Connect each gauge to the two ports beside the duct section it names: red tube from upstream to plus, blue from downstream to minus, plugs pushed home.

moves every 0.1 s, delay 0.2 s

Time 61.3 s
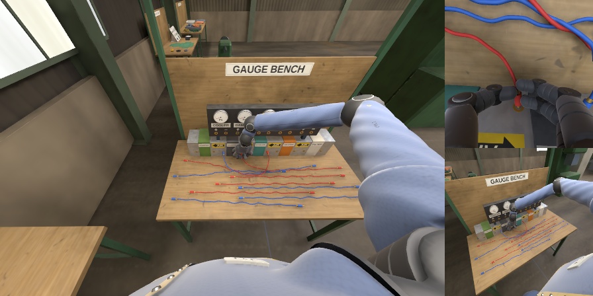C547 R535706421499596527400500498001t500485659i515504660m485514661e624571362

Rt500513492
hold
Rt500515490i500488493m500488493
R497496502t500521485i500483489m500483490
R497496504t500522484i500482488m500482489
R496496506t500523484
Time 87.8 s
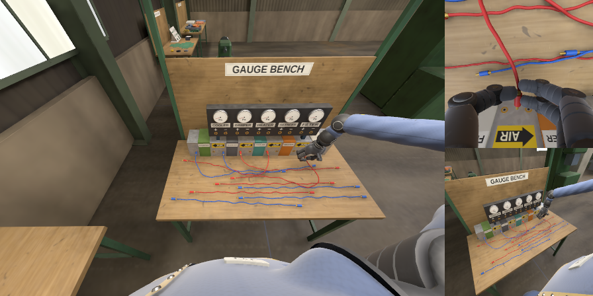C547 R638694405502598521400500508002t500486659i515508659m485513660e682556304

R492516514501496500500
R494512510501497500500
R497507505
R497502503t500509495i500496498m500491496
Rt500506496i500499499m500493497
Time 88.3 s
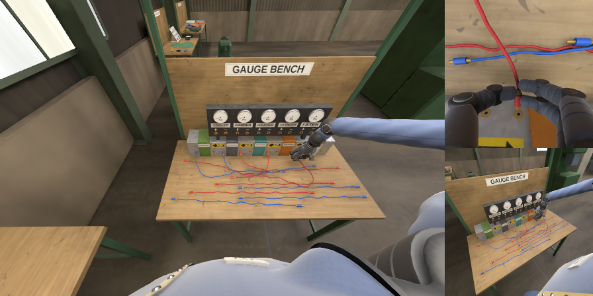C547 R634705415499598522400500499002t500486659i515508659m485513660e675560315

hold
hold
hold
hold
R500499502500499500500
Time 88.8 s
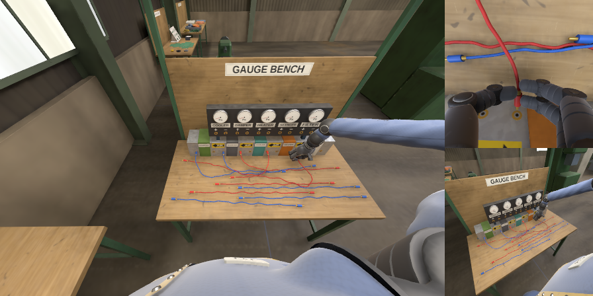C547 R634706416499597522400500499003t500486659i515510659m485513661e675560315

R500499505
R499498507500499499500
R498498507500498499500
R498498506
R499498505
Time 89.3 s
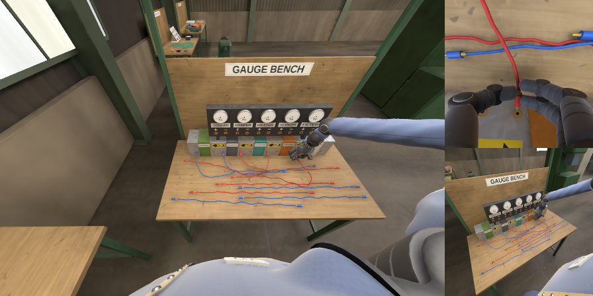C547 R634706418499597522400500498003t500486659i515510659m485513661e674560317

R499498504
R499497504
R499497503
R499496502
R499496502i500497499
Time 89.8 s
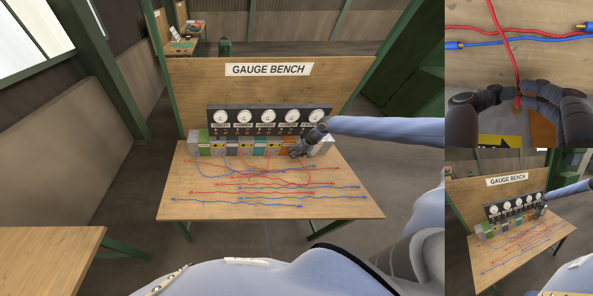C547 R634706421499598522400500496003t500486659i515510659m485513661e673561319

R499496503t500508495i500496498m500492496
Rt500509495i500495498m500491496
Rt500510494m500490495
Rt500511493i500494497m500489495
Rt500512493
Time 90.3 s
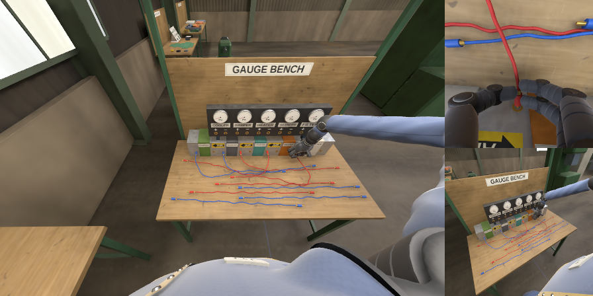C547 R634705422499598522400500496003t500486659i515509659m485514661e672561320

Rt500514491i500492495m500486493
R498497503t500520486i500487492m500481490
R498498505t500521485i500486492m500480489
R498498506
R498497506t500522484i500487492m500479488
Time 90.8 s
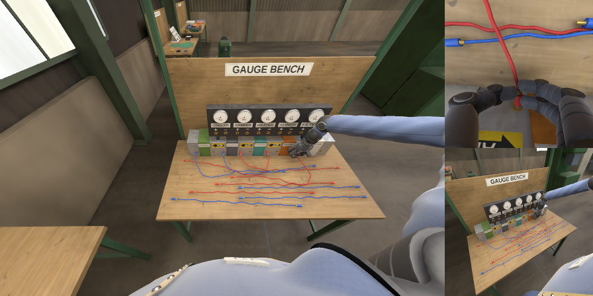C547 R634705423499598522400500496001t500487659i515507658m485514661e672561320

R498497507
R498497508
R498497510
R498497511
hold
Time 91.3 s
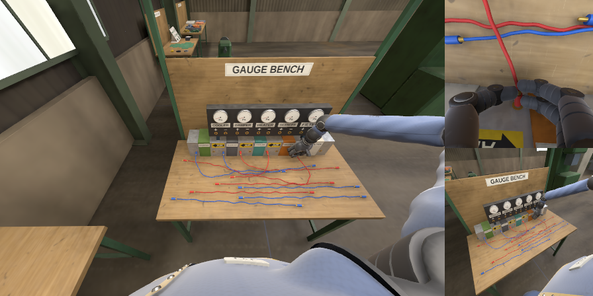C547 R634706424500598522400500496001t500487659i515507658m485514661e671561322

hold
hold
R499497504
R499497502m500479489
R499498500t500514489i500493495m500486492
R500498499t500501496i500505500m500498497e498499503
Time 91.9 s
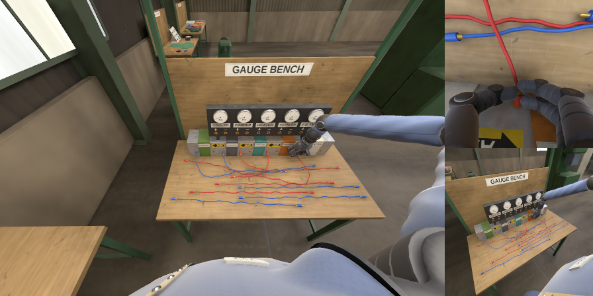C547 R634706425500597522400500496000t500487660i515507658m485514661e671562322

Rt500491499i500514501m500507499
R499498499t500489500i500515502m500508500
R499497498t500489501i500514502m500509501
Rt500495500i500506501m500504500
R499495498t500499500i500501500
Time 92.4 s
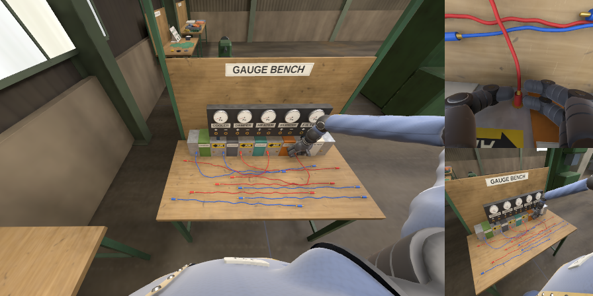C547 R634706424500597522400500496018t500479659i515519660m485519660e671561321

R499494498t500501500
R499491497i500498500
R499487495
R499482490500501500500
R500480483500502500500
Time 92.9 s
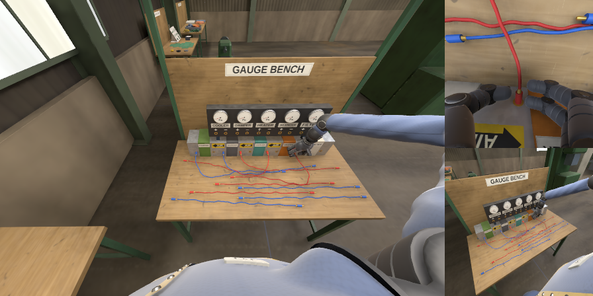C547 R634703423499597522400500496023t500477659i515522660m485522660e672560320

R500478474500504500500
R500478467499506500500
R503481466499509500500
R506485468499513501500
R509489474498518501500e507495487
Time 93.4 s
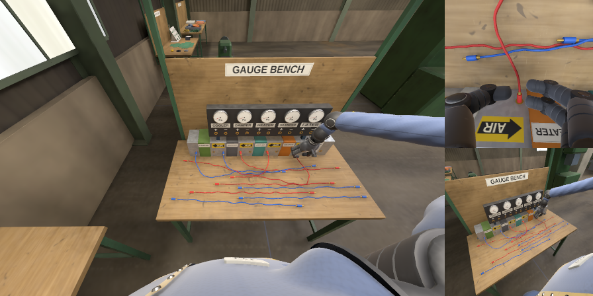C547 R635692410502597522400500506022t500477659i515521660m485522660e680556307

R512492480498522501500
R514494485498525500500
R516497485498527501500
R516497485498527501500
R516496486498527501500
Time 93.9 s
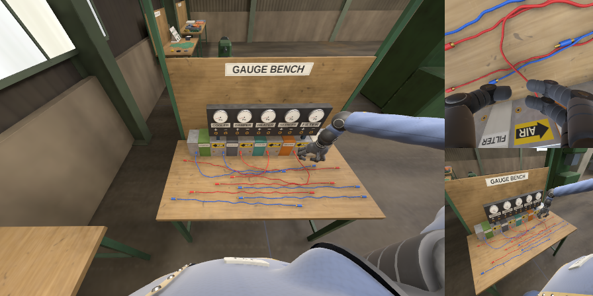C547 R642689399508598517411499546022t500477659i515521660m485522660e684554301

R516495487498527501500
R516496486498527501500
R516496486499527501500
R516497486499527501500e501499498
R516498486499526502500e501497498
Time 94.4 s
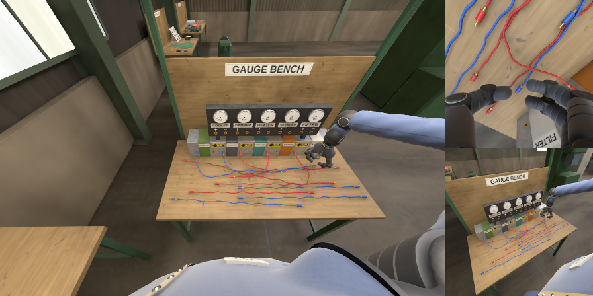C547 R651687393513599510441500581022t500477659i515521660m485522660e685554298

R516498486499525502500
R517502486499521501500
R517508485499517501500
R517514485500511501500
R518518485500507500500
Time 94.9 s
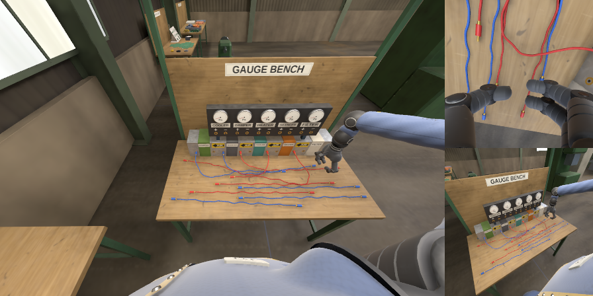C547 R661689385513599502485500599022t500477659i515521660m485522660e687554294

R518521485500505500500
R517522485500504500500
R517522484501503500500
R516521485501503500500
R514518487
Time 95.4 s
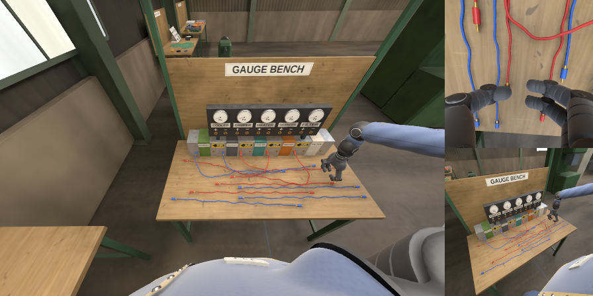C547 R670700378512599500495501600022t500477659i515521660m485522660e688556291

R512514490500502500500
R508508493
R503503495
R500500497
hold
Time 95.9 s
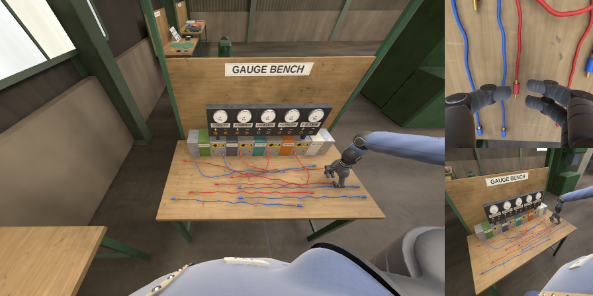C547 R677709373512599500499500600022t500477659i515521660m485522660e688558288

hold
R498500499498501500500
R497502499495501500500
R496506499493501500500
R495509498493501500500
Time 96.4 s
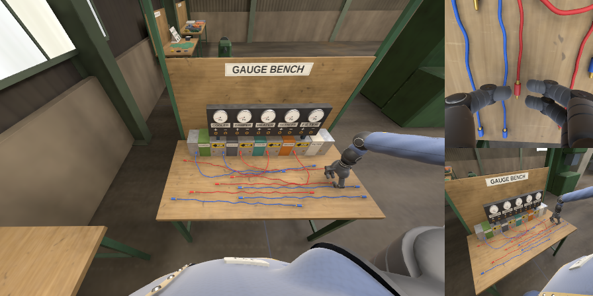C547 R677710373512599497499504600022t500477659i515521660m485522660e687559291

R497510498
R498509498t500504500i500497500m500496500e494504514
R499507498t500502499i500498499m500498499
R499503500500500500500t500503500i500497500m500497500
R499501498t500502499i500497499
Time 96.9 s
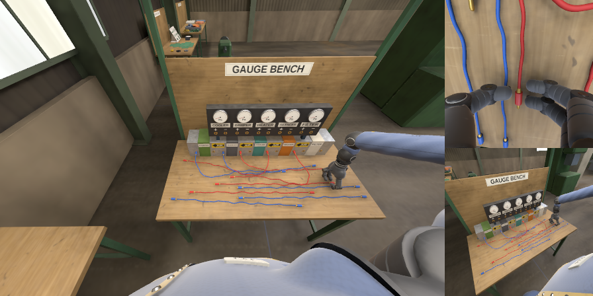C547 R676715372512599490500510599019t500478659i515520660m485520660e685560297

Rt500506497i500495498m500495498
Rt500507497i500494498m500494498
Rt500508496i500493498m500493497
Rt500507497i500494498m500494498
R499498499t500507497i500495499m500493498
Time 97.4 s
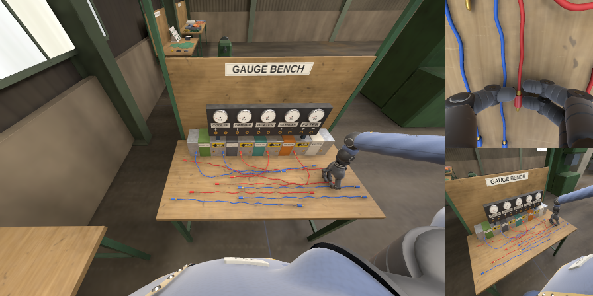C547 R676716372512599490500510599007t500485656i515514658m485515658e684561298

Ri500495499
R499495499t500508497m500492498
R499491499i500494498m500491497
R499487499t500509496
R499484499t500510495i500494498m500490496
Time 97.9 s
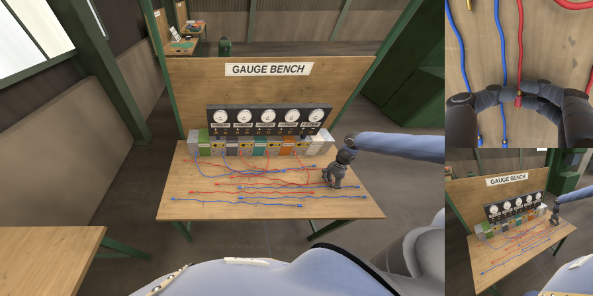C547 R675714372512599490500510599004t500486658i515510658m485515659e684560298

R499483499
R500485499i500494498m500490496
R500491499t500511494m500489496
R499496499i500494497
hold
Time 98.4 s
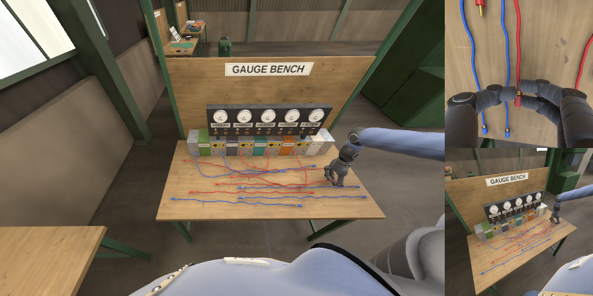C547 R676708372512599490500510600003t500486659i515509659m485514660e686558295

hold
hold
R499496498
R499493499500499500500
R499488500500496500500t500512493i500494497m500488495
R499485502500494499500
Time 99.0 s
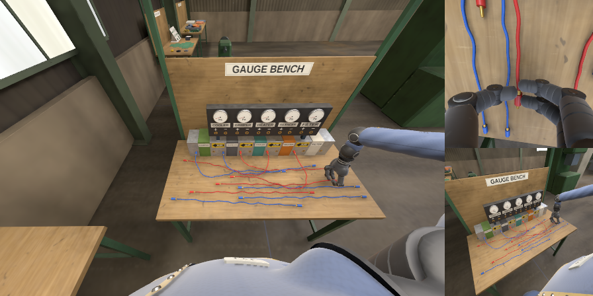C547 R675707372512599490500510599002t500486660i515508659m485514661e686558294

R499482505501490499500
R499481508501485499500
R500483510501480499500
R500485513502476500500
R499486516502474500500
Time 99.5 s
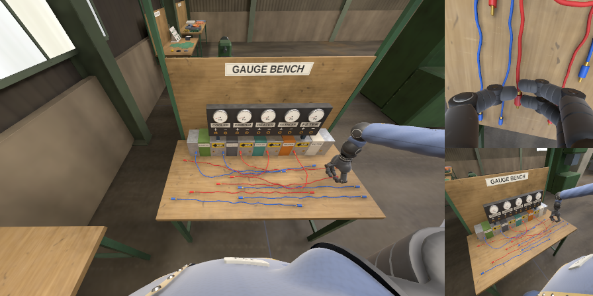C547 R675700375514599493484509598002t500486660i515508659m485514661e687556292

R499487516502473499500
R499489517502473500500e501496498
R500489516502473500500e501495498
R500488516503473500500
R500489515502473500500
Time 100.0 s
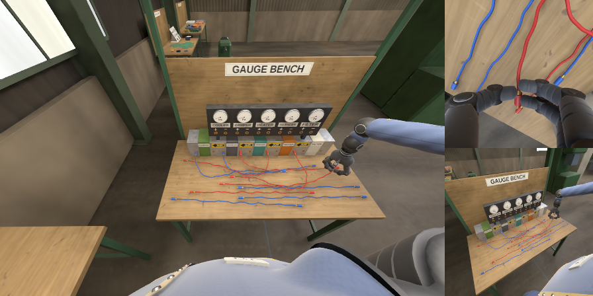C547 R676694385515599504436506577002t500486660i515508659m485514661e688554289

R500488516502473501500
R500489517502474501500
R502492517502476501500
R503496518502478501500
R504503519502481501500
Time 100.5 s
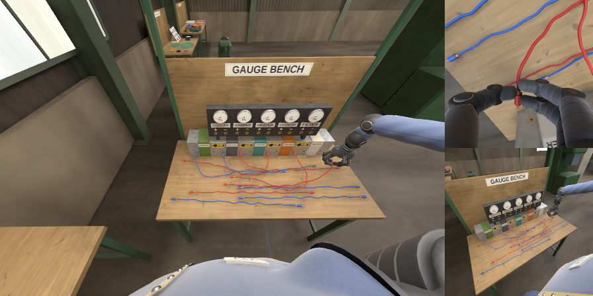C547 R676689393509599513409503541002t500486660i515508659m485514661e689553288

R506509520501485500500
R507515522501489500500e489504529
R508519522501492500500
R508520521501494500500
R508519518501495500500
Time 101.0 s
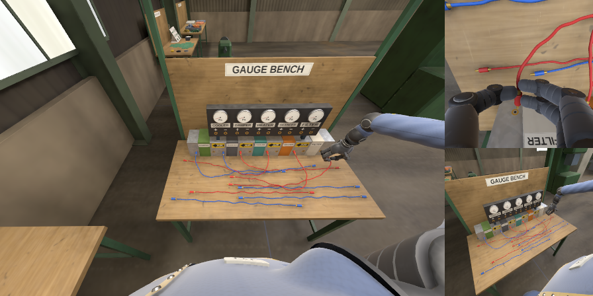C547 R679693405502599517400501510002t500486660i515508659m485514661e686554295

R506515515501496500500
R505511511501497500500
R503506506500498500500
R501502503
hold
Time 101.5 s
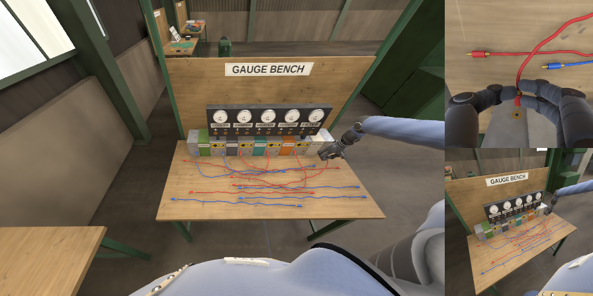C547 R683704415500598518400500500002t500486660i515508659m485514661e680558306

R499499499
hold
hold
R499498503502499500500
R499498506503498500500
